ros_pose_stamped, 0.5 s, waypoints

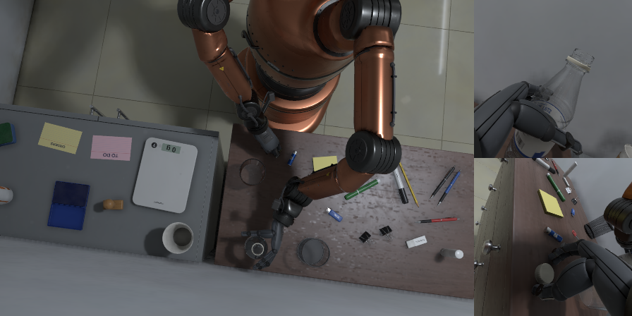R 339 229 833, 1 0 -100, -1 100 0, 48, tips 13 9 105, 20 70 105, 5 70 105, -8 34 56. L 588 449 936, 93 -29 -21, -30 -95 -1, 81, tips 13 10 103, 18 -89 104, 3 -89 105, -11 -89 102. Camera 577 363 2216, -9 -11 -99, -79 61 0
right_pose: {position: {x: 0.3395, y: 0.2294, z: 0.8328}, orientation: {x: -0.004, y: 1.000, z: -0.001, w: 0.003}}
right_gripper: {position: 0.0483}
right_thumb: {thumb_x: 0.0127, thumb_y: 0.0089, thumb_z: 0.1046}
right_index: {index_x: 0.0197, index_y: 0.0699, index_z: 0.1054}
right_middle: {middle_x: 0.0051, middle_y: 0.0698, middle_z: 0.1050}
right_ring: {ring_x: -0.0084, ring_y: 0.0336, ring_z: 0.0558}
left_pose: {position: {x: 0.5884, y: 0.4491, z: 0.9358}, orientation: {x: 0.770, y: -0.120, z: 0.620, w: 0.092}}
left_gripper: {position: 0.0806}
left_thumb: {thumb_x: 0.0127, thumb_y: 0.0099, thumb_z: 0.1034}
left_index: {index_x: 0.0178, index_y: -0.0892, index_z: 0.1042}
left_middle: {middle_x: 0.0034, middle_y: -0.0888, middle_z: 0.1052}
left_ring: {ring_x: -0.0105, ring_y: -0.0892, ring_z: 0.1021}

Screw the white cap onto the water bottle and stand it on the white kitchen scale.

right_pose: {position: {x: 0.3396, y: 0.2294, z: 0.8330}, orientation: {x: -0.004, y: 1.000, z: -0.001, w: 0.003}}
right_gripper: {position: 0.0311}
right_thumb: {thumb_x: 0.0127, thumb_y: 0.0165, thumb_z: 0.1047}
right_index: {index_x: 0.0197, index_y: 0.0612, index_z: 0.1054}
right_middle: {middle_x: 0.0051, middle_y: 0.0598, middle_z: 0.1050}
right_ring: {ring_x: -0.0086, ring_y: 0.0336, ring_z: 0.0552}
left_pose: {position: {x: 0.5887, y: 0.4492, z: 0.9353}, orientation: {x: 0.770, y: -0.120, z: 0.620, w: 0.092}}
left_gripper: {position: 0.0723}
left_thumb: {thumb_x: 0.0128, thumb_y: 0.0008, thumb_z: 0.1040}
left_index: {index_x: 0.0178, index_y: -0.0890, index_z: 0.1043}
left_middle: {middle_x: 0.0034, middle_y: -0.0787, middle_z: 0.1052}
left_ring: {ring_x: -0.0105, ring_y: -0.0791, ring_z: 0.1021}
